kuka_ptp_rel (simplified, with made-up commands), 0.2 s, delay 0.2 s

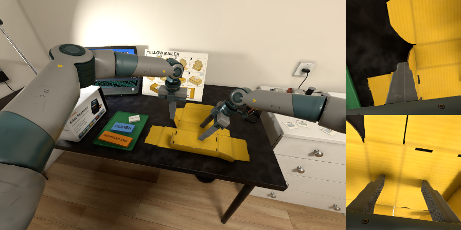R joints 89 27 -103 85 -72 53 -39, 667 -20 19, 0 48 -88, -100 0 0, 78. L joints 100 22 -111 77 -77 76 -129, 706 141 61, 0 1 -100, -2 -100 -1, 0. Torso joints 564. Base. Head 12 40. Camera 136 18 559, 75 16 -64, 21 -98 0

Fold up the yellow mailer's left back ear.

R: GRIP(78.8)
L: PTP_REL {A1 -1.13, A2 -1.73, A3 0.02, A4 -1.02, A5 -0.53, A6 -0.63, A7 0.90}
L: GRIP(0.3)
